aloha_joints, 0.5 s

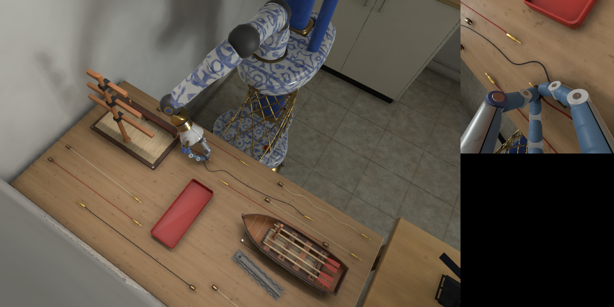R joints -11 63 -34 88 73 71 33, 573 38 37, 2 57 -82, -1 -82 -57, 4, tips 0 -6 143, 12 3 146, -12 3 146. Torso joints 589. Base. Camera 1037 387 1152, -42 -22 -88, -55 83 6
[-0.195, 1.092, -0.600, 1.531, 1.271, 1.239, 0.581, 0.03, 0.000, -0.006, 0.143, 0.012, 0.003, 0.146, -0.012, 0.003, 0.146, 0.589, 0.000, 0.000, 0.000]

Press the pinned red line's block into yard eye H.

[-0.200, 1.063, -0.608, 1.538, 1.251, 1.252, 0.599, 0.00, 0.000, 0.001, 0.140, -0.007, -0.004, 0.135, 0.007, -0.004, 0.135, 0.589, 0.000, 0.000, 0.000]
